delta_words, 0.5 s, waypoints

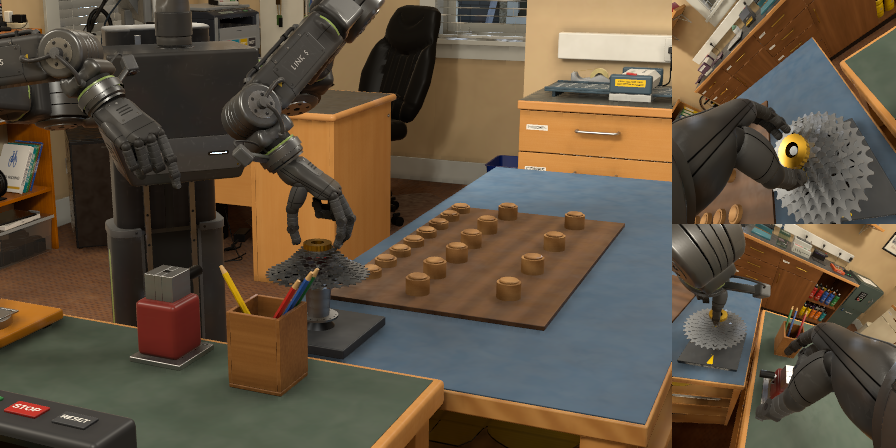R -246 310 1413, 21 96 21, 70 0 -72, 48, tips 12 -2 105, 12 80 105, 5 37 62, -8 34 55, -18 32 50. L -29 410 1450, 0 100 -1, -98 0 18, 48, tips 12 -9 105, 20 -70 106, 6 -70 105, -8 -34 55, -18 -32 50. Base. Camera 557, 0 26 97, 100 1 0

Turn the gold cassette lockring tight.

R right 0t500500500i500499500m500500500r500500500l500500499 L right 0 tipaway 0 close 8t501492500i499504500m500505500r500500500l500500499
